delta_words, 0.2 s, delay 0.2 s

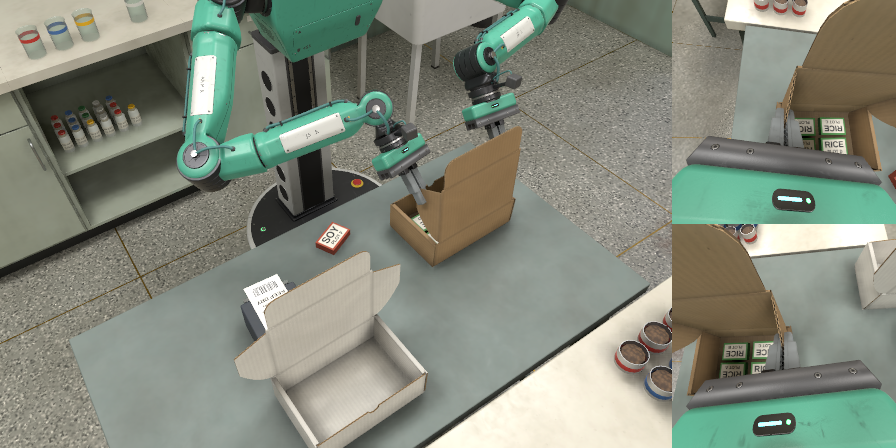R 140 874 860, 45 74 -50, -75 0 -66, 3. L 331 874 988, 30 74 -60, -90 0 -44, 3. Base. Camera 1048, -3 74 67, 100 5 0

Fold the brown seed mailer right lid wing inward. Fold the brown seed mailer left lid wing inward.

R left 2 down 13 away 14 tipnear 6 cw 11 tipright 5 open 1 L left 13 down 12 away 8 tipnear 7 ccw 11 tipright 3 open 1 B500500500
